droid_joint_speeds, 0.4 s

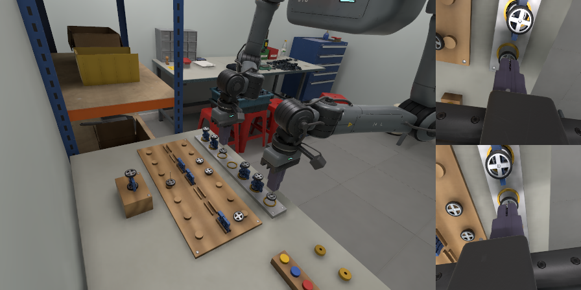R joints -4 18 -51 111 58 -99 85, 285 -107 69, 0 0 -100, -100 -1 0, 1. L joints -20 9 -23 117 9 -95 -73, 288 149 69, 0 0 -100, -100 -2 0, 0. Torso joints 568. Base. Camera 702 441 481, -49 -69 -53, -84 53 9

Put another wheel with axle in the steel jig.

[-0.05, -0.06, 0.07, -0.06, 0.00, 0.07, -0.08, 1.00, -0.01, -0.01, 0.01, -0.05, -0.01, 0.06, -0.01, 1.00, 0.000, 0.000, 0.000, 0.000]
